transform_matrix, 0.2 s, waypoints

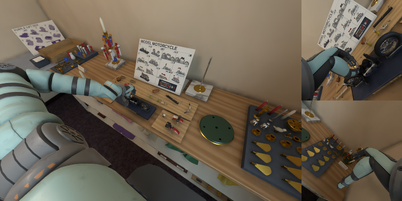R 377 -455 1149, 0 0 -100, 100 0 0, 81, tips 13 -10 103, 18 89 104, 3 90 105. L 425 420 880, 15 20 -97, -99 -1 -16, 17, tips 12 -25 104, 20 -54 105, 5 -53 105. Base. Head 33 44. Camera 124 44 1365, 51 39 -77, 54 -84 -7
right matrix: -0.001 1.000 -0.004 0.377 1.000 0.001 0.004 -0.455 0.004 -0.004 -1.000 1.149; gripper: 0.081; thumb: 0.013 -0.010 0.103; index: 0.018 0.089 0.104; middle: 0.003 0.090 0.105
left matrix: 0.036 -0.988 0.153 0.425 -0.981 -0.006 0.196 0.420 -0.192 -0.157 -0.969 0.880; gripper: 0.017; thumb: 0.012 -0.025 0.104; index: 0.020 -0.054 0.105; middle: 0.005 -0.053 0.105
base: 0.000 0.000 0.000
head: 0.575 0.769

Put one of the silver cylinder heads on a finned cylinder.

right matrix: 0.000 1.000 -0.001 0.377 1.000 0.000 0.001 -0.456 0.001 -0.001 -1.000 1.149
left matrix: 0.043 -0.988 0.151 0.425 -0.981 -0.012 0.196 0.420 -0.191 -0.157 -0.969 0.874; gripper: 0.002; thumb: 0.016 -0.032 0.103; index: 0.019 -0.049 0.104; middle: 0.005 -0.051 0.104
head: 0.573 0.768
